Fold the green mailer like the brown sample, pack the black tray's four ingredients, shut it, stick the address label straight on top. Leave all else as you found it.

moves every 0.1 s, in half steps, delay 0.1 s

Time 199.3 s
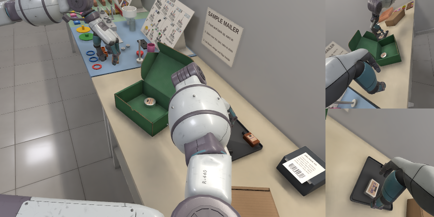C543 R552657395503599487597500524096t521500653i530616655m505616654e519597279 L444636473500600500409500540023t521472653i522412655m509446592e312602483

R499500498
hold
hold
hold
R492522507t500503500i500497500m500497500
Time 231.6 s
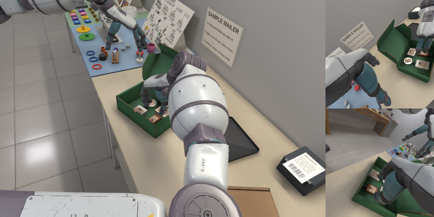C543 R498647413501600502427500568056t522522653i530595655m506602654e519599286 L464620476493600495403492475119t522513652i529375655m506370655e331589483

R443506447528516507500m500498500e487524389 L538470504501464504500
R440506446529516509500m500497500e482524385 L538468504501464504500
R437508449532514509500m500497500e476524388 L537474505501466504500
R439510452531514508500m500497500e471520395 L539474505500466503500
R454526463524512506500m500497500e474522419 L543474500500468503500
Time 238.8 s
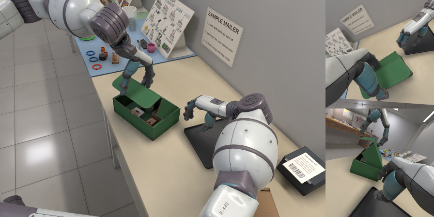C543 R538656402470594515443470576040t521527653i530588655m505588654e518612280 L480627415486598485434480428093t521499653i529386655m506385654e376578471

R493508580491498505500e495498600
R464508580491498502500e492500579
R441510578493498501500e492502560 Li500501500
R431510576494500500500e493504549 Lm500501501
R427512569497500500500e493506541
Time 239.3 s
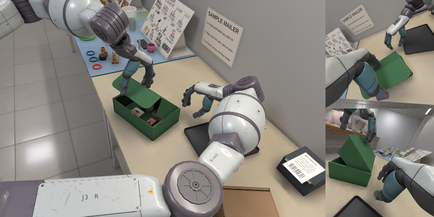C543 R534658424464593507442472577040t521527653i530588655m505588654e517612307 L480627415486598485434480428092t521499653i530386655m506386654e376579472

R430510559497500500500e492504531
R434510540e498504515
R440508523e500506497 Li500499500
R464506508e502504490
R489502499501500502500 Lm499500500
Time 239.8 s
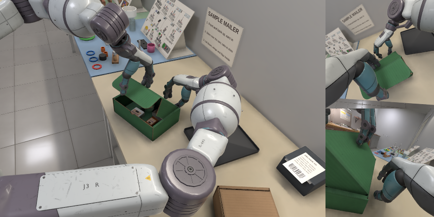C543 R514661437465593504442475577040t521527653i530588655m505588654e515613313 L480627415486598485434480428092t521499653i530386655m506386655e376579472

R502500499 Lm499501499
hold
hold
hold
Lm501500500
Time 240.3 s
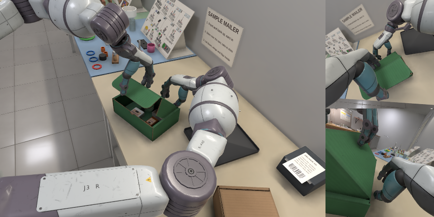C543 R514661437464593504442474577040t521527653i530588655m505588654e515613313 L480627415486598485434480428092t521499653i530385655m505386654e376579472

hold
R495500494 L497504497498500501500t500497500i500504500
R483500483500498500500 L492514491497498503500t500494500i500507500
R480500480500496500500 L493522492498498501500t500491500i500503500
R488500489 L504526502505500496500t500490500i500498500
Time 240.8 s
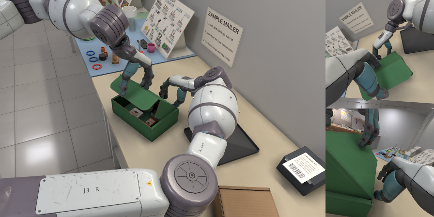C543 R511661435464593504441474577040t521527653i530588655m505588654e516613310 L479629414486598484434478428086t521495653i530390654m506386654e376579472

L511528512512500489500t500490500
L512530514517500483500t500490500
L511524512518500481500t500498500i500505500m500502500
L508516509514500488500i500507501
L505512506511500491500t500498499i500507500m500504500e502498499
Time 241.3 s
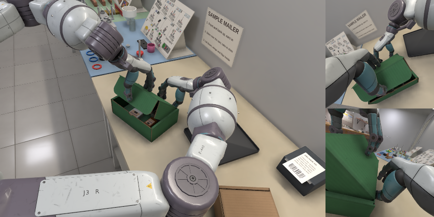C543 R510661434464593503441474576040t521527653i530588655m505588654e516614309 L482635417498600497433497426075t521485653i530391655m506387654e375583472

L503512503514500488500t500497500e500498500
L501512502515500487500t500495500m500503500e498502501
L500512500515500487500t500495500i500503500m500503500
L500510500515500487500m500503500
L500512500514500488500t500496500i500503500m500503500
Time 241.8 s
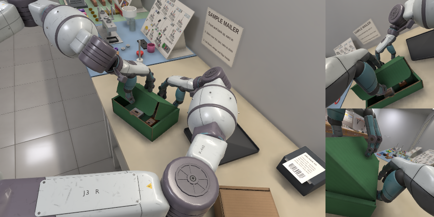C543 R510661434464593503441474576040t521527653i530588655m505588654e516614309 L483638418510599510433514427066t521481653i530397655m506392654e375583472

Rt501501500 L501510502512500489500t500496500i500503500m500503500
L501508502511500491500i500503500m500503500e502496499
L501506502508500493500t501496500i500503500m500503500
L500504500505500496500t501496500i500503500m500503500
Rt502500501 Lt501496500
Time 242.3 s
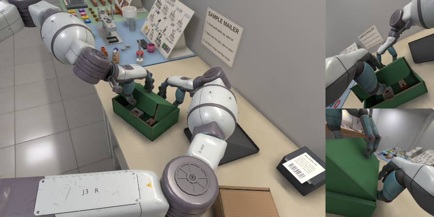C543 R511661434464593503441474576040t520528653i530588655m505588654e516613309 L483640418517597518435524428058t521478653i530401655m506397654e376583472

Lt500496500i500503500m500503500
L500500500
L500500500t500496500i500503500m500502500
Rt502500500 Lt500496499i500504500m500502500
L501504502t501495499
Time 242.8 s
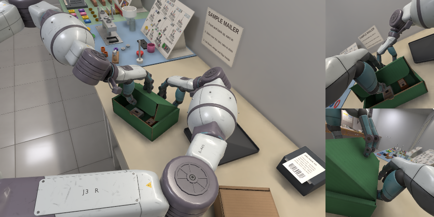C543 R511661434464593503440474576040t521528654i530588655m505588654e516613309 L483640418517597518435525428055t521476653i530402655m506400654e376583472

L501504502502500499500m500502500
L500504500i500504500
hold
Li500504500m500501500
hold
Rt502500499
Li500504499
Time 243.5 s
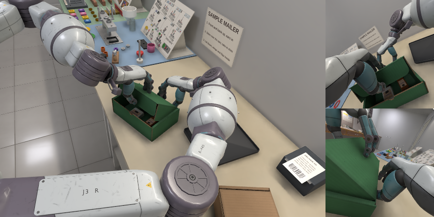C543 R511661434464593503440474576040t521528653i530588655m505588654e516613309 L483640419518597519435526429052t521475653i530403655m506402654e376583472

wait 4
Rt501500501
hold
hold
hold
L495510494506500495500
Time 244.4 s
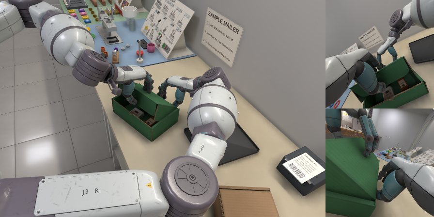C543 R511661434464593503441474576040t522527653i530588655m505588654e516613309 L483640419518597519435526429051t521474653i530404654m506402654e376583472

L489518488512500489500
Rt500501500 L489522488514500488500t500496500m500501500
L492522491512500489500
Rt499500500 L493520492511500491500e512506495
L495520494509500492500
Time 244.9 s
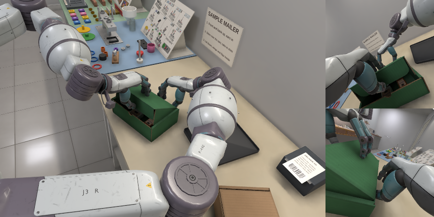C543 R510661434464593503441474576039t522528654i530588655m505588654e516613309 L482644417526592529438539432051t521474653i530403654m506402654e378586472

L496512495506500495500
hold
hold
hold
L497504497491500508500t500498500i500502500
L495504494482500516500t500501500i500501500m500501500
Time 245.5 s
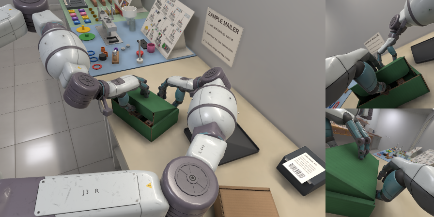C543 R511661434464593503441474576040t522528654i530588655m505588654e516613309 L481646416530590532439544434051t521474653i530403654m506402654e379587471

L496506495477500523500i500499500m500499500e490496504
L499508498474500525500
L500508500471500525500t500499500i500499500
L501510502470500526500t500499500i500499500m500501500
L503510503471500525500t500502500i500495500m500498500e490504506
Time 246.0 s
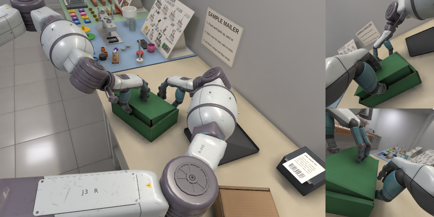C543 R510661434464593504441474576040t522528654i530588655m505588654e516613309 L479647414509599511433514427060t521479654i530401654m506397654e376587472

L503510503474500522500t501509499i500491500m500494500
L501510502480500517500t501514499i500487500m500490500
L500510500486500512500t500510500i500492500m500490500
L498508501492500507500t500504500i500495500m500492500
hold
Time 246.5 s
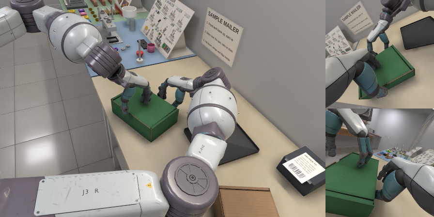C543 R510661434464593504441474576040t522528654i530588655m505588654e516613309 L479649414494600494433491426081t521491653i530390654m506389654e376589473

Lm499496501
Li499499500
R506498500t500498500i500501500m500502500 Li499500500m499497501
R527472498500502500500t500497500i500503500m500503500
R549444489
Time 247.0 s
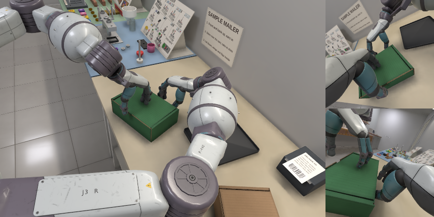C543 R511660434464593504441474576041t522527654i530589655m505589654e516613309 L479649413494600493433491427082t521491653i530389654m506388654e376589473

R557424477500502500500e505464490 Lm499497501
R553424464500504500500e509460476
R554438455503510497500e509470450 Li500500501
R554462450505520496500e512480431
R555480447506528495500e509490410 Li500501500m500498501
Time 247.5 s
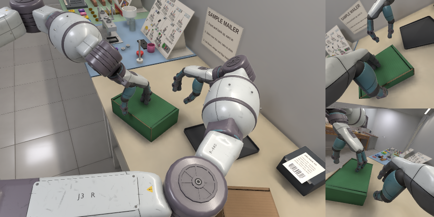C543 R528641424466594509448473581045t522525654i530591655m505591654e518604299 L479649413494600493433491427082t521491653i530389655m506388654e376589473

R556492446509532492500e505496400
R556496446510534494500e500500397
R555496444510536494500e497496399
R552496444510536494500
R552496444510534494500 Li500501500
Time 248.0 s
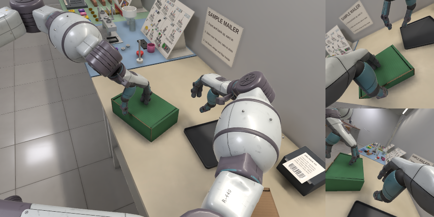C543 R542639411477594524471470591045t522525654i530591655m505591654e518603277 L479649414494600493433491427082t521491653i530390655m506388654e376589473

R553498445509534492500 Lm499498501
R555498447509534492500e481488415
R553498445510534494500
R553498445510536494500
R553502445509536492500 Lm500499501
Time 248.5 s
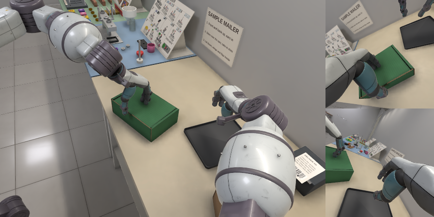C543 R557638396494592538499462593045t522525654i530591655m505591654e514602254 L479649414494600493433491427082t521491653i530390655m506388654e376589473

R552502447509534492500
R553502448509534492500
R553504448509536492500e477484446 Lm499499502
R553502448509536492500
R552500450509534492500
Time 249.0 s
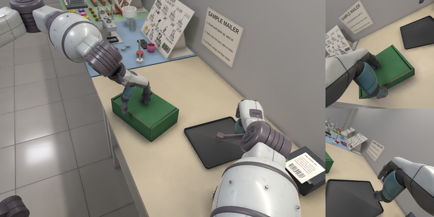C543 R574638380516588544529453583045t522525654i530591655m505591654e507599234 L479648414494600493433491427081t521491653i530391655m506389655e376589473

R548502452508532493500 Li500501500
R545502455508530493500
R545504458508530493500 Li500502500
R547504456508530493500 Lm500499500
R548502455508532493500
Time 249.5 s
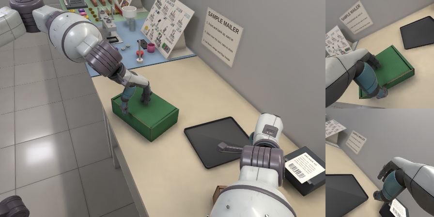C543 R586638368532584544547446570045t522525654i530591655m505591654e503599227 L479648414494600494433491427081t521491653i530392655m506389655e376589473

R553502451509534492500
R553500451508536491500
R554502450508536491500
R554502453509536492500
R551510455509534492500
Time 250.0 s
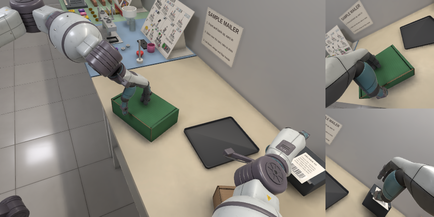C543 R602638353552577536563437545045t522525654i530591655m505591654e500605222 L479649414494600493433491427080t521491653i530392655m506389654e376589473

R541520464508528493500
R526540478505516496500
R513554491500508497500
R506566498
R501558502
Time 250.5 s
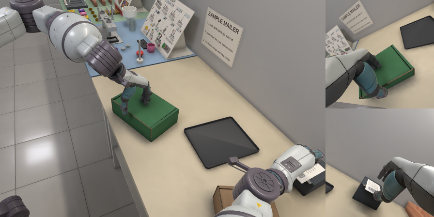C543 R608647347559574531566433534045t522525654i530591655m505591654e500608223 L479649414494600493433491427080t521491653i530392655m506389654e376589473

R501534502
hold
hold
hold
Lm499500501
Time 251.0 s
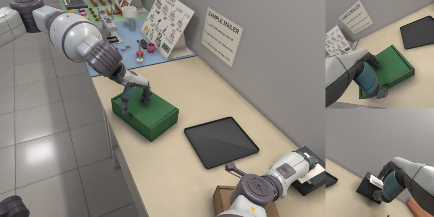C543 R608653347560574531566433534045t522525654i530591655m505591654e500611224 L479649414494600493433491427080t521491653i530393655m506389654e376589473

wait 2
R514504509500502500500t500504500i500497500m500497500 L500506500
R524508516t500507500i500495500m500495500 L498502501
R522510516i500495500 L500500503
R514506509t500505500i500495500m500495500 L500498503
R506502500t500505500i500495500m500495500 L500494500
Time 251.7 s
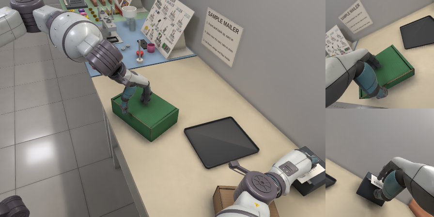C543 R612654350560574530566433534034t522531654i530586655m505586654e502613228 L479648414493599493433490427080t521491653i530393655m505389655e376588473

R499502498i500495500m500495500 L498488501
R496502498t499504500i500495500m500495500 L488472511m500501500
R496500498t499505500i500495500m500495500 L477458523500504500500m501502499e464474513
Rt500505500i500495500m500495500 L476462527500514500500
R496496498t500505500i500495500m500495500 L478474527500524500500m501503500
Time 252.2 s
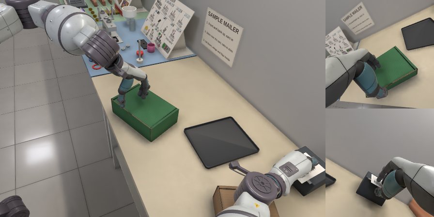C543 R612654350560574531566433534020t521538654i530579655m505578654e502613228 L476641417493599493431490428079t521491653i530393655m506390655e372585474

Rt500505500i500494500m500495500 L481488527500530500500m500502500
R499498498t500505500i500494500m500495500 L483494529500534500500
Rt500506500i500494500m501500500 L483498529500538500500
R499498498t500506500i500499500m500501500 L483498529500538500500
Rt500506499i500500499 L484496527498536501500e447506515
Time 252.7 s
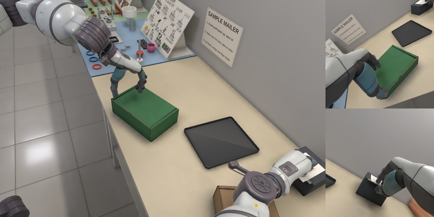C543 R611653349560574530566433534008t521545654i530572656m506574655e502612227 L471639424491599496412490453078t521491653i530393655m506392654e357586479

Rt500503499i500496499m500499500e503494500 L484496527497536500500e450504509
R501500502t500504498i500492498m500497499 L484496527499538498500
R501496502t501507497i499489497m500496498 L484496530500538500500
R500492500t501510496i499489496m500496498 L483498529500536500500
R499478498t501509497 L484498527500536500500
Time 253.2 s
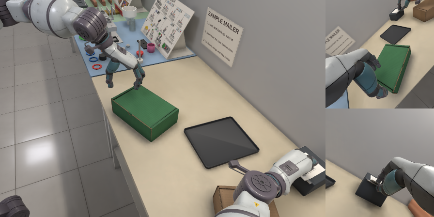C543 R611652349560574530566433534000t521551652i530570655m506571653e502611227 L466638433490599499401490490078t521491653i530393655m506392654e342589483

R499456498 L483496529500536500500
R500436500t501507498 L481496527500538500500e469504504
R503422503 L480496528498538501500e473504502
R504416505i500494498 L483496529498538501500
R504416502t501506498m500498499 L483500529500536500500
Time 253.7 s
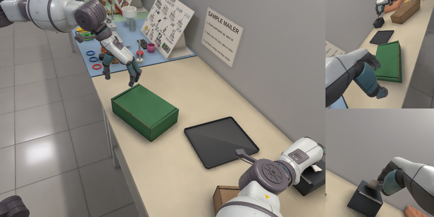C543 R612635350560574530566433534000t521552652i530567654m506571653e502606226 L461636441490599503404490526078t521491653i530393655m506392654e334592483

R501424502 L484498527500536500500
R499452498 L483496526501538502500
L484496527500534500500
L490500516498520501500
hold
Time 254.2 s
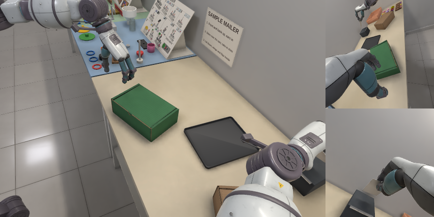C543 R612624350560574530566433534000t521552652i530567654m506571653e502604226 L456636447492600505416490553078t521491653i530393655m506392654e332596484

L500498500501502502500
hold
L500500500
hold
R501500502
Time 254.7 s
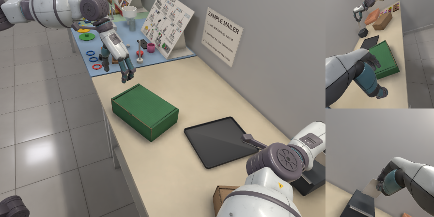C543 R612624350560574530566433534000t521552652i530567654m506571653e502604226 L456636447491599506417489554078t521491653i530393655m506392654e332596484

R482500510501492502500 L500500500500498500500
R449500526503478500500 L499500498
R427500538503468500500
R421500540504464502500t501505499m501497499
R421500543505462503500
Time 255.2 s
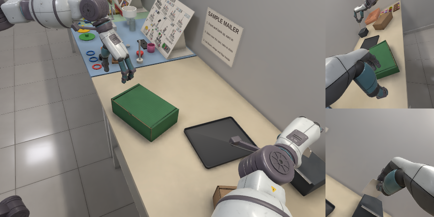C543 R600624356553574542560432543000t521552652i530567654m506571653e500604223 L456636447491599506416489553078t521491653i530393655m506392654e332596484

R421502543505462503500
R421502543504462502500 L500500500
R419502544503462503500
R434500537503468503500
R456500525504478502500e502482499
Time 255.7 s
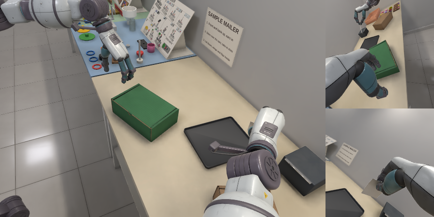C543 R577624369533573560542432559000t522552652i530568654m506571653e498601219 L456636447491599506416489553078t521491653i530393655m506392654e332596484

R472502517503486503500 Le500494500
R476500513501488502500i500493498m500496498
R476502513501490502500
R475502514501490502500
R476502515500488500500
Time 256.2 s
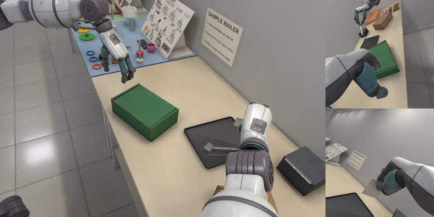C543 R570625373526572564537431562000t522552652i530567654m506570653e498598219 L456636447491599506416489553078t521491653i530393655m506392654e332595484

R479500513500490500500
R482500510501492502500
R482500510501492502500
R482500510501490502500
R482502510501490502500
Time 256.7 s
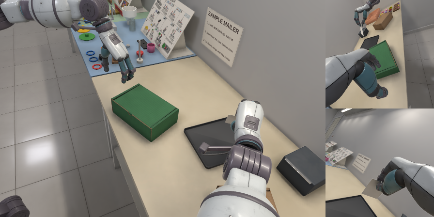C543 R565624376522571567533430564000t522552652i530567654m506570653e499595220 L456636447491599506416489553078t521491653i530393655m506392654e332595484

R484502509501490502500
R484500509500490500500
R484498509502492499500
R482500510503492500500e501506502
R484500512501492502500e503504503
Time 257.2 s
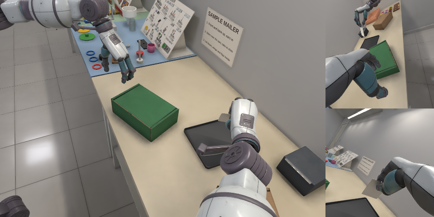C543 R560625379515571569527430566000t522552652i530567654m506570653e499600221 L456636447491599506416489553078t521491653i530393655m506392654e332595484

R476498515501488502500
R457502524501480502500
R445500532504474502500
R435500538504470502500
R429502544504466502500e516548536
